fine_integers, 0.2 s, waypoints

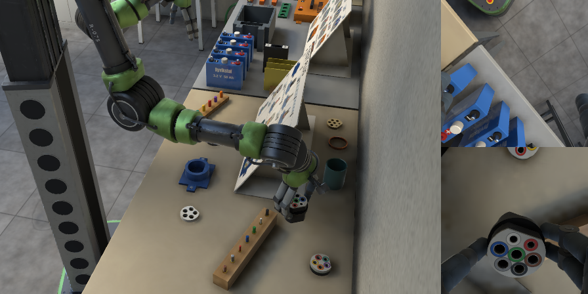R 537 -388 960, 2 2 -100, -82 -57 -3, 51, tips 0 -34 145, 12 35 147, -12 34 147. L 272 420 1042, 0 0 -100, -51 86 0, 126, tips 0 75 145, 12 -74 147, -12 -74 147. Base. Camera 303 -1180 1802, 5 77 -64, 100 -7 0
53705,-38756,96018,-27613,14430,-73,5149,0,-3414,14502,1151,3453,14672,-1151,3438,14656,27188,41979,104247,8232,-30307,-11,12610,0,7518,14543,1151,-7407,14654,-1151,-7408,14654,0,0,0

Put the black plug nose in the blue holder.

46442,-36269,98254,-28994,10747,-146,3709,0,-2106,14273,1151,2321,14525,-1152,2404,14522,27199,41987,104246,8232,-30309,-11,12610,0,7519,14542,1151,-7410,14652,-1152,-7410,14652,9,-2,0
